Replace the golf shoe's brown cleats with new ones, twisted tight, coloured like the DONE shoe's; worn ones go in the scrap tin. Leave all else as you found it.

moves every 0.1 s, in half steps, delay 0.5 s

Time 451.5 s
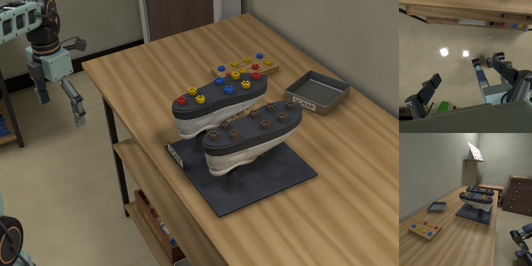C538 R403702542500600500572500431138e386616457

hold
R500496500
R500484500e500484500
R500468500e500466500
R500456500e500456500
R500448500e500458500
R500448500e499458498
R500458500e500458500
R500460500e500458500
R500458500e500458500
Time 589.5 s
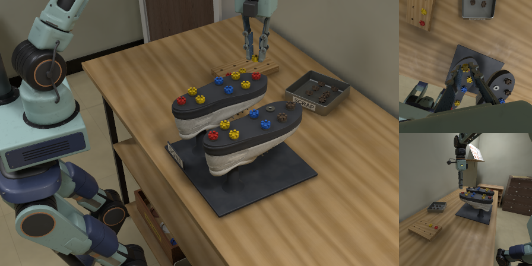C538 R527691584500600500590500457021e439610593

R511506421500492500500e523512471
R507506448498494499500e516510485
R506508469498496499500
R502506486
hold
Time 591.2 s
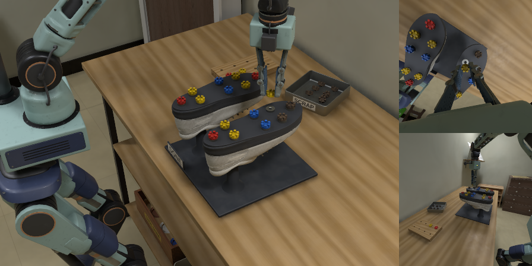C538 R532693545500600500596500471021e450613575

R500506500500504500500
R501502498500528500500
R501502498500554500500
R501502498500580500500e506510520
R500504500500600500500
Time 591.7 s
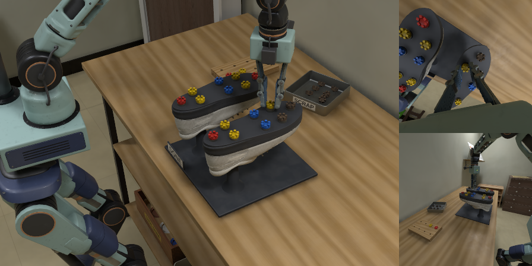C538 R532701545500600500596500471021e451615576

R500504500500608500500
R500504500500610500500e508518526
R500504500500608500500
R500504500500610500500
R500504500502610501500e510522525
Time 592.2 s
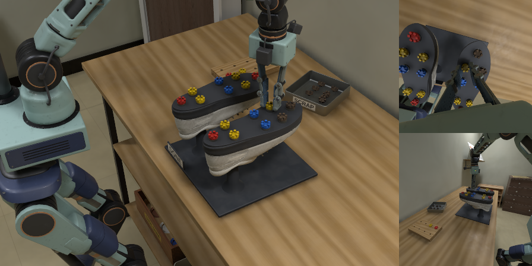C538 R532702545500600500579500438021e452616578

R500504500502610501500
R500504500499608502500
R500504500499608502500
R500504500502608501500e512526521
R500504500502610501500
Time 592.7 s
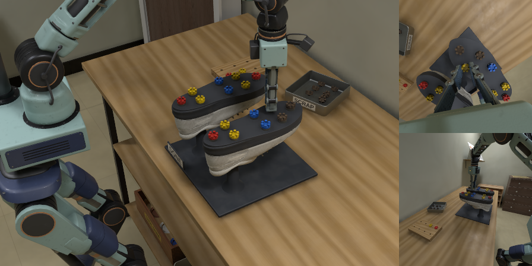C538 R532702545500600500489500401021e454620584

R502504501499610502500
R502504501499606502500
R502504501499586502500e511524514
R502502501499564502500
R502498501500536500500
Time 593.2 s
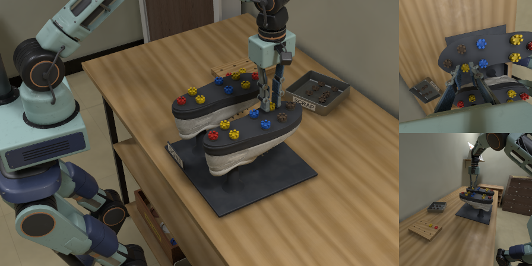C538 R532703545500600500410500457021e456626590

R502494501
hold
hold
R502492501500502500510
R502492501500502500509
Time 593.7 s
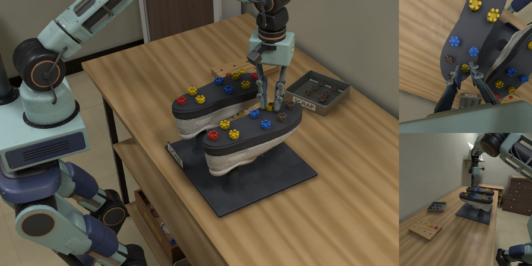C538 R532703545500600500407500538022e459631594

hold
hold
R500502500
hold
hold
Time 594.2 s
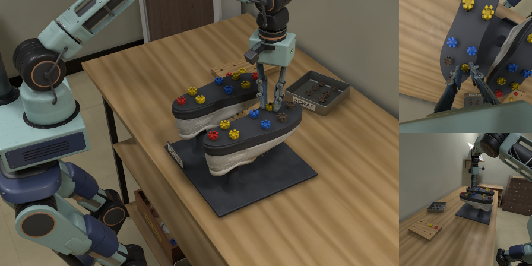C538 R532702545500600500410500543025e459631594

hold
R503484495500498500500
R507472486500494500500
R518478462500488500500
R528492445500482500500
R527500448500484500500
R515502467501488498500
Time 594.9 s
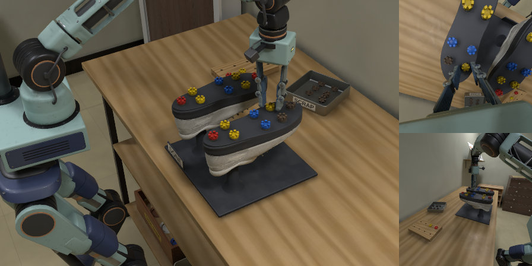C538 R532702545500600500410500543031e459631594

R507500486501494498500
hold
hold
hold
hold
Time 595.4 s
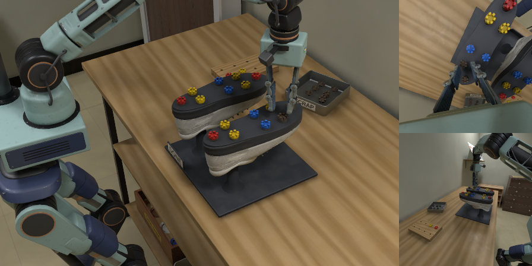C538 R537698534499600500405500532031e463632583

R500512500e506510507
R500524500
R501526503500498500500
R499518502
hold
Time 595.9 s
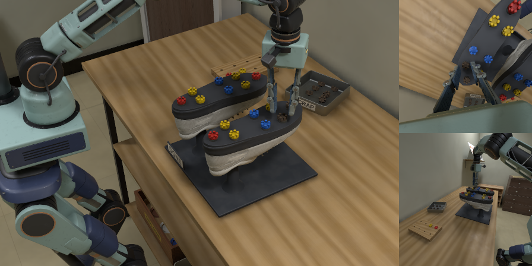C538 R538698533500600500405500531031e464632581

hold
R500500500
R500500500500500500469
hold
hold
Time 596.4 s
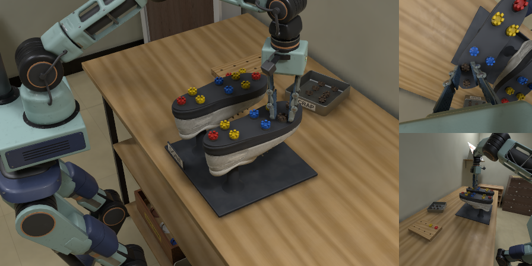C538 R538703533500600500405500530031e465634583

hold
hold
hold
hold
hold
R500500500500474500500
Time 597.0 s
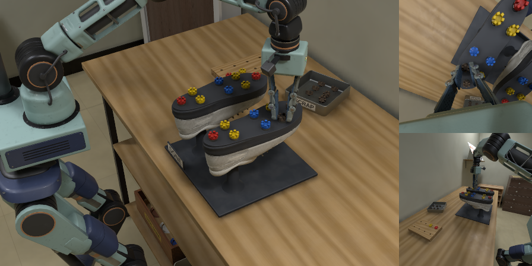C538 R538703533500600500405500530022e465634583

R500498500500444500500
R500498500500418500500
R500498500500398500500e494486490
R500498500500392500500
R498498499500392500500
R498498499501392498500e491482487
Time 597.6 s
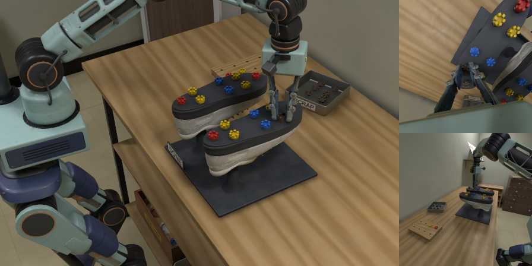C538 R538703533500600500403500523021e465634583

R499498497501392498500
R499498497500390500500
R499498497500390500500
R499498497501390498500e493486486
R499498497501392498500
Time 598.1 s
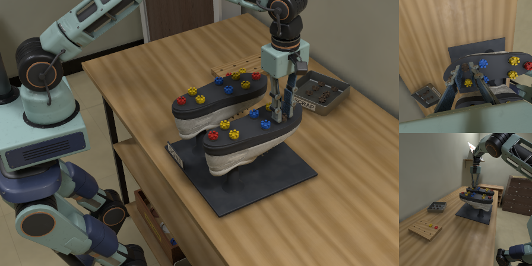C538 R538702533500600500422499437021e463629579

R501496498498392499500
R501496498500390500500
R501496498501392498500
R501496498501392498500e492488483
R501496498501392498500
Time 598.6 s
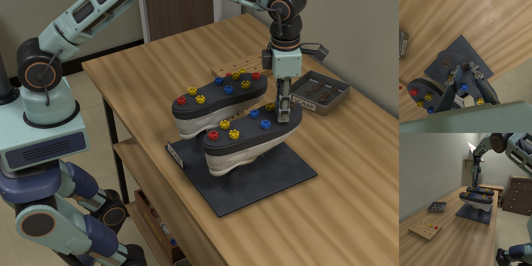C538 R538702533500600500513500401021e461625575

R501496498500394500500
R501498498500414500500
R502500501500438500500
R501494503501466498500
R502488496
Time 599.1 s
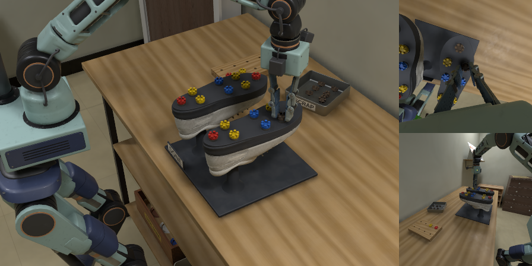C538 R538702533500600500591500459021e458622570

hold
hold
R499500502499500502500
R499500502
hold
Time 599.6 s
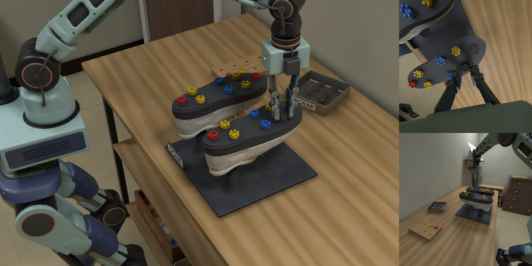C538 R538701533500600500596500526021e457619566

hold
hold
R502484505500502500500
R506468516502506501500
R515462547504516500500e506506516
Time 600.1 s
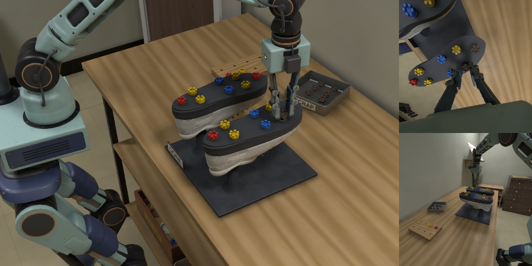C538 R538700533500600500596500527021e457619566

R525468578506524501500
R533478600505528503500
R534488602506528501500
R535500603507528499500
R533510602509528500500
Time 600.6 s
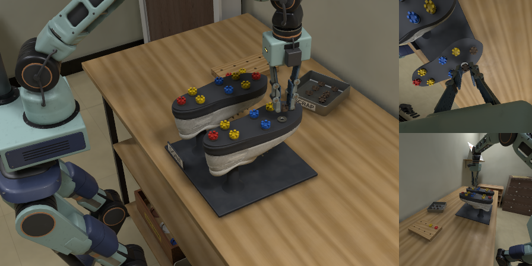C538 R539696536500600501597500523021e457619566

R533524602509530500500
R533534600507530499500
R532546597507528499500
R530556592508528497500
R529566584508530497500
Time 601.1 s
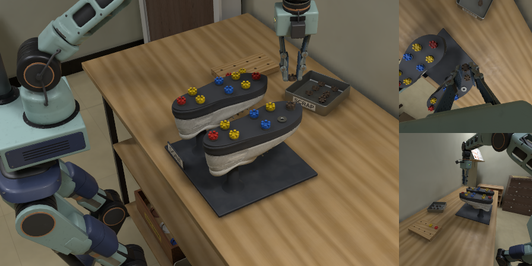C538 R548692562500600506600500497021e460625573

R525568578506530496500
R526572576506528496500e507540541
R526576576506528496500
R524578576506528496500
R521576572506528496500
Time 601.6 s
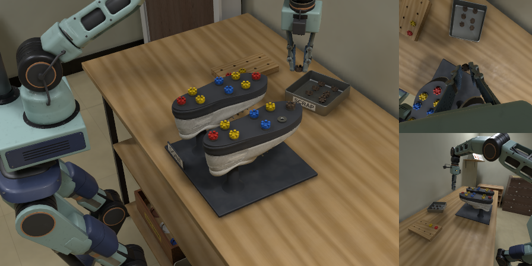C538 R556704589504599512596500470021e465635581

R520570560504526495500
R517566548504522495500
R510550529504516495500
R503532512504510497500
R501512503
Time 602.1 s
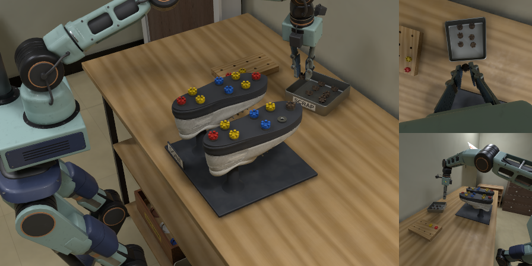C538 R563724609510598516584500446021e468647591

hold
hold
hold
R500512500
R500526500
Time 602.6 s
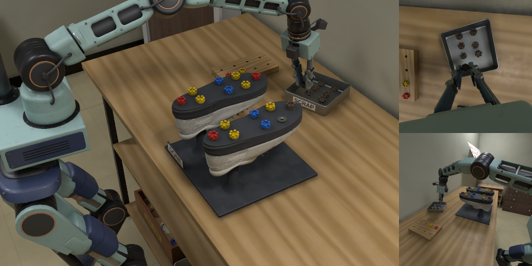C538 R565738618515597517575500433021e469655596

R500540500
R500546500
R500538500
R501524498500500500510
R501510498500500500509
hold
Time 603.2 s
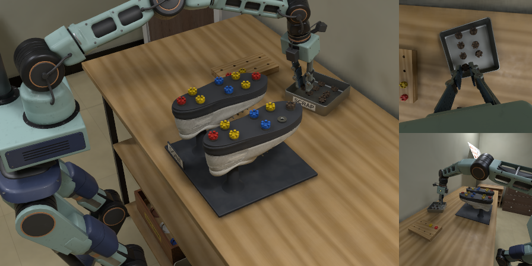C538 R566741618515597517575500433021e469656596

hold
hold
hold
hold
R499486502
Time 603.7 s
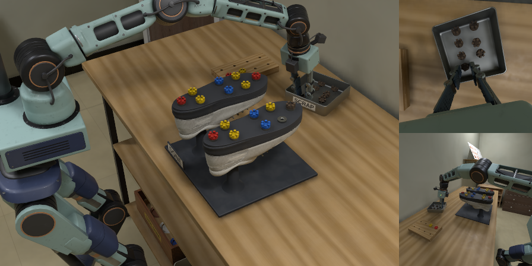C538 R566749618515597517575500433031e470660596

R496468503
R482450516497502501500
R460444532496502505500
R440456551493504506500e457452557
R430478560492504507500
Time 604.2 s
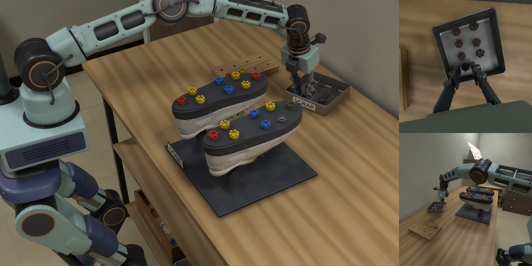C538 R566749618515597517575500433031e470660596

R424492568491504509500
R423496565491504509500
R423500565491506509500
R423500565491506509500
R423502565491504509500
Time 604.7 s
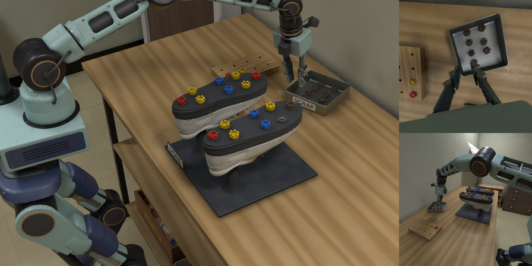C538 R558737624513598514573500432031e464649603

R426502562492504507500
R436508556494504508500
R448512544495504506500e474512532
R467518527496502505500
R485518513498500504500
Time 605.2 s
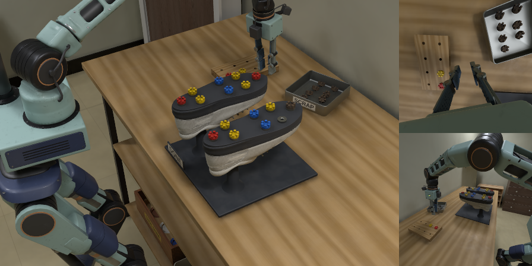C538 R537736643506600506570500429031e451643617

R496512503
hold
hold
hold
hold
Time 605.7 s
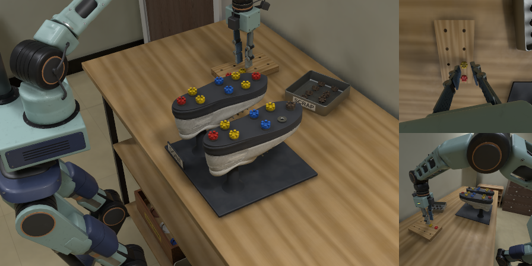C538 R522739656501600500568499426031e442643626

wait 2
R502508501
R502516501
R500522500
R500522500500502500500
R500516500
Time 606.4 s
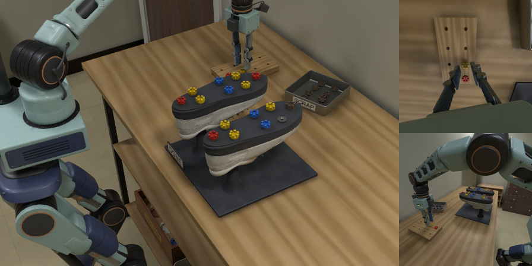C538 R521740656500600500568500426031e442644626

R500510500
hold
R500502500
R500500500500500500469
hold
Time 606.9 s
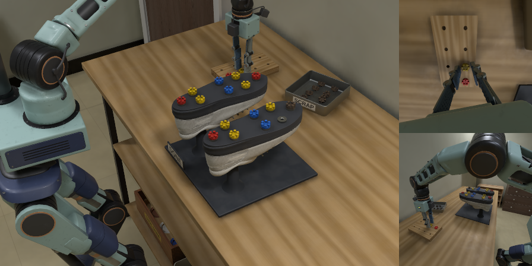C538 R522745656500600500567500426031e443646627

hold
hold
hold
hold
hold
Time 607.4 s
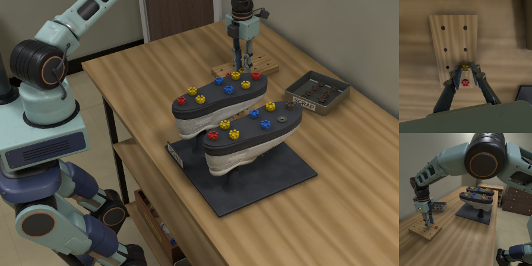C538 R522746656500600500567500426025e443647627

hold
R501484498
R502464492500498500500
R504440469500494500500
R506428445499492502500
R509422429499490502500
R511428421500490500500
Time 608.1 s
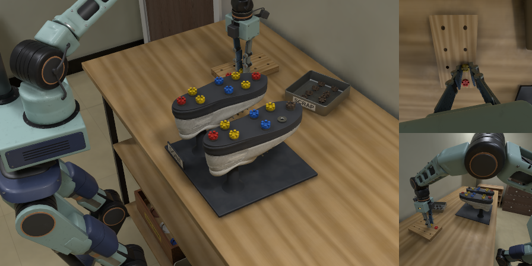C538 R522746656500600500567500426021e443647627

R513432417500490500500e494450466
R512434415499490502500e496460467
R511434417497490501500
R512434415498490499500
R512436415500490500500
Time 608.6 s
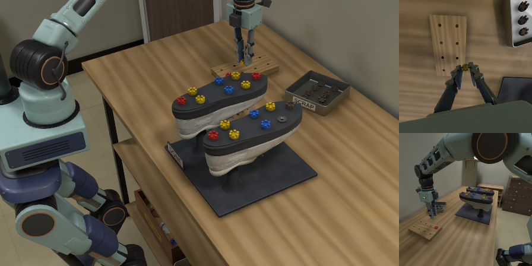C538 R523730646500600500571500430021e442635621

R512438413499490502500
R513442411499490502500
R512446408500490500500
R512454404498490499500e507482461
R513462402498490499500e511488463
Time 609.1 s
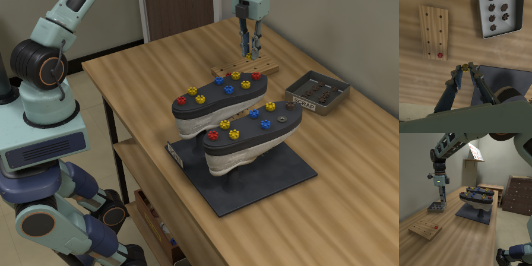C538 R526712623501600500578500437021e440622611

R514470400500490500500e514490460
R516476397500490500500
R516484392498490499500
R516492392498490499500
R514498396500490500500
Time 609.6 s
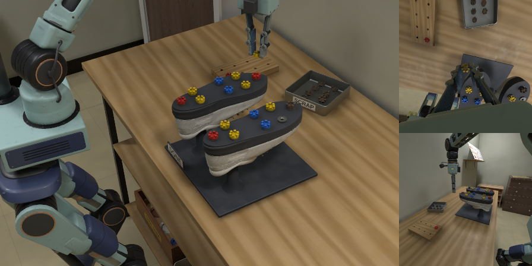C538 R529696598500600500583500445021e442615598

R515502394500490500500
R516504392498490499500e529516454
R516502397498490499500e529518456
R513502407498490499500e528518456
R509506420500492500500e522516457
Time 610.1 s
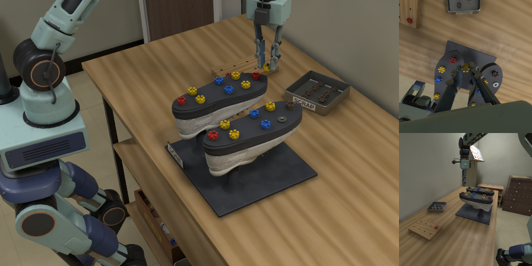C538 R533691570500600500588500453021e447613586

R506508445501494498500e515512469
R505508467
R502504486
hold
hold
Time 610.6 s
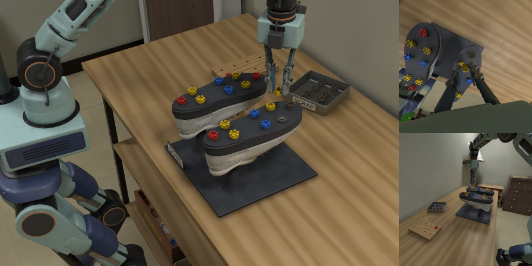C538 R537691542500600500592500462021e455617573

hold
hold
hold
hold
R502512501
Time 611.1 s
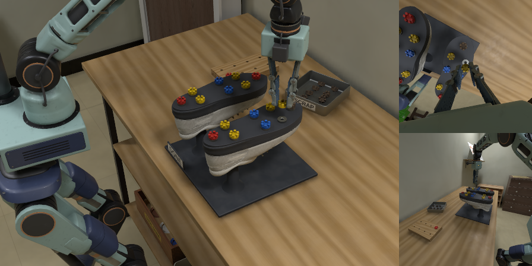C538 R538693533500600500593500464021e457619568

R502526501
R500536500499500502500
R500538500
R500530500
R500518500
R500508500
R500506500500504500500
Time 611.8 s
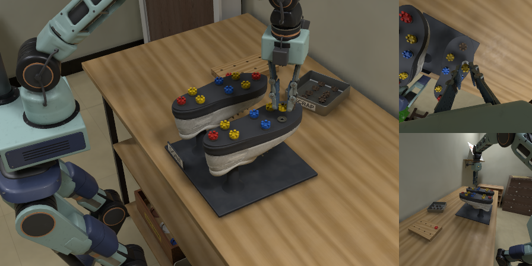C538 R538696533500600500593500464021e457620569

R500504500498526499500
R500504500500554500500
R500504500500582500500e506510520
R500504500499600502500
R500504500499608502500
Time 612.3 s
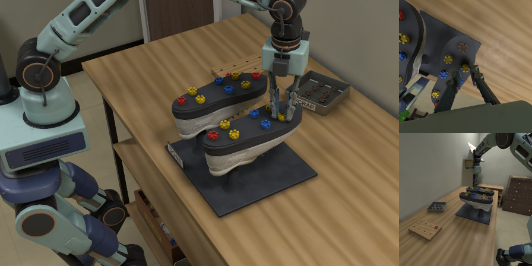C538 R538702533500600500593500464022e458621569

R500504500499608502500
R500504500499610502500e510518520
R500504500499610502500
R500504500499610502500
R500504500499610502500e509520518
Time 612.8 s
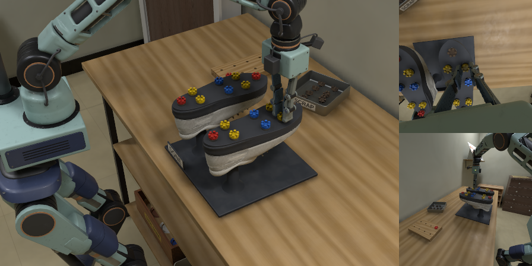C538 R538702533500600500551500414021e460623572

R500504500499610502500
R500504500499610502500
R500504500500610500500e510522520
R500504500502610501500
R502504501501610503500
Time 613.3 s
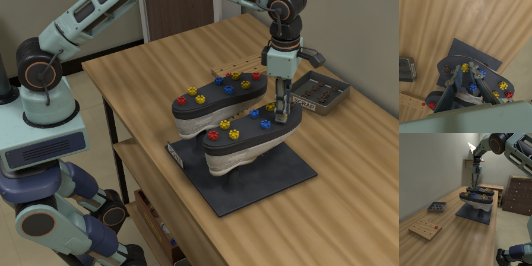C538 R538702533500600500454500411021e461627577

R502504501499606502500
R502504501499586502500
R502502501500564500500e507516508
R502498501500536500500
R502494501
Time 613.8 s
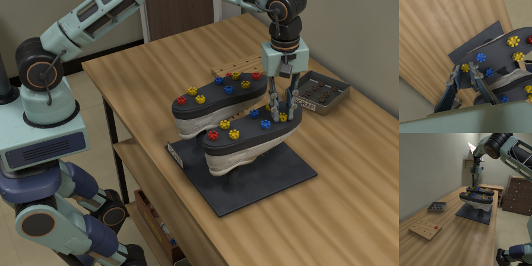C538 R538703533500600500400500493021e464632581

hold
hold
R502494501501504498510
R502494501501504498509
hold
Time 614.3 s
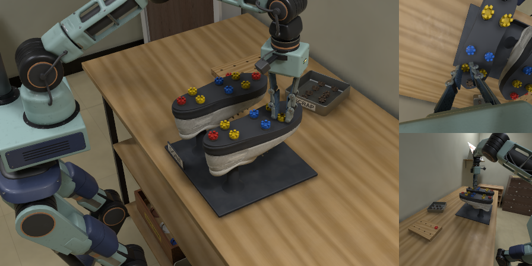C538 R538703533500600500412500548022e465635583

hold
hold
R498500499
hold
hold
hold
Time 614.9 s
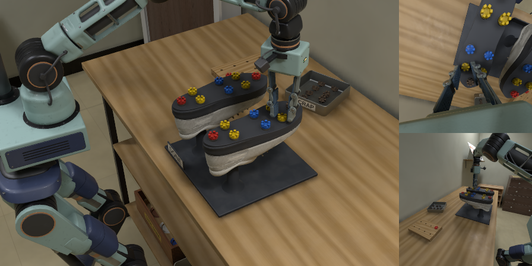C538 R538702534500600500413500550031e465635583

R502488501500498500500
R504478506500496500500
R513478524500488500500
R524486542499478502500
R526496548499476502500
R522502542500480500500
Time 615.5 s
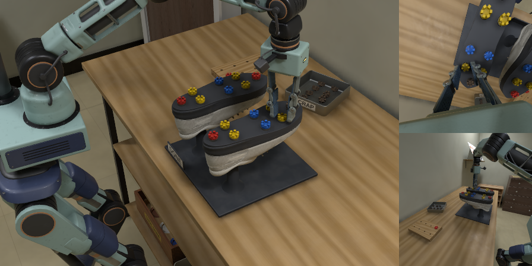C538 R538702533500600500413500550031e465635583

R517502530501486498500
R511502519501490498500
hold
R501500503
hold
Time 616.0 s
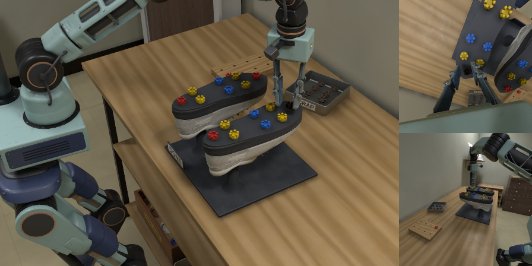C538 R542698541500600500407500538031e465635583

hold
hold
R498512499
R498522499
R500522500
R500516500
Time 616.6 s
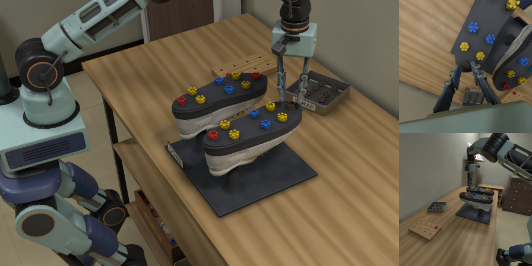C538 R545698545500600500405500530031e465636583

hold
R500502500
hold
R501500498500500500469
hold
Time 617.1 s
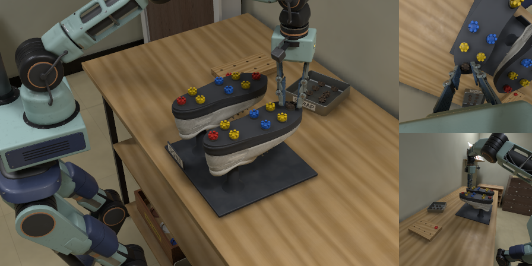C538 R545702545500600500405500530031e465636584

hold
hold
hold
hold
hold
hold
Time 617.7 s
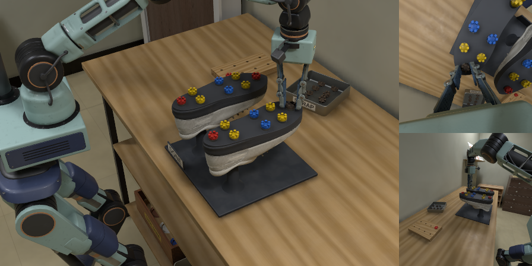C538 R545703545500600500405500530022e465637584

R500500500500472500500
R500500500500442500500e501498498
R500500500500418500500
R500498500500400500500
R500498500500392500500
R498498499500390500500e495488491
